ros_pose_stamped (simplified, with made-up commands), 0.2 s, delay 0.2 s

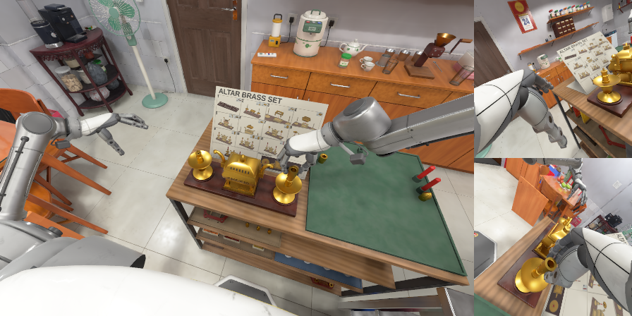R 506 -39 178, 0 0 -100, -8 100 0, 26, tips 15 28 135, 26 70 136, 7 69 136, -11 43 71. L 466 524 177, 25 -38 -89, -88 30 -38, 104, tips 9 10 133, 25 -112 135, 6 -113 135, -11 -113 131. Base. Camera 127 25 652, 60 19 -78, 30 -95 0
right_pose: {position: {x: 0.5057, y: -0.0390, z: 0.1784}, orientation: {x: 0.042, y: -0.999, z: 0.000, w: 0.000}}
right_gripper: {position: 0.0258}
right_thumb: {thumb_x: 0.0147, thumb_y: 0.0275, thumb_z: 0.1345}
right_index: {index_x: 0.0261, index_y: 0.0704, index_z: 0.1362}
right_middle: {middle_x: 0.0065, middle_y: 0.0687, middle_z: 0.1356}
right_ring: {ring_x: -0.0109, ring_y: 0.0434, ring_z: 0.0711}
left_pose: {position: {x: 0.4664, y: 0.5240, z: 0.1771}, orientation: {x: 0.543, y: -0.806, z: 0.234, w: 0.002}}
left_gripper: {position: 0.1037}
left_thumb: {thumb_x: 0.0088, thumb_y: 0.0100, thumb_z: 0.1331}
left_index: {index_x: 0.0249, index_y: -0.1124, index_z: 0.1349}
left_middle: {middle_x: 0.0065, middle_y: -0.1126, middle_z: 0.1353}
left_ring: {ring_x: -0.0113, ring_y: -0.1132, ring_z: 0.1313}
base: {forward: 0.0000, left: 0.0000, turn_left: 0.000}

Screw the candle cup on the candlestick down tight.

right_pose: {position: {x: 0.5051, y: -0.0393, z: 0.1766}, orientation: {x: 0.042, y: -0.999, z: 0.000, w: 0.000}}
right_gripper: {position: 0.0208}
right_thumb: {thumb_x: 0.0149, thumb_y: 0.0275, thumb_z: 0.1344}
right_index: {index_x: 0.0258, index_y: 0.0691, index_z: 0.1359}
right_middle: {middle_x: 0.0065, middle_y: 0.0604, middle_z: 0.1355}
right_ring: {ring_x: -0.0109, ring_y: 0.0435, ring_z: 0.0712}
left_pose: {position: {x: 0.4664, y: 0.5239, z: 0.1772}, orientation: {x: 0.543, y: -0.806, z: 0.234, w: 0.002}}
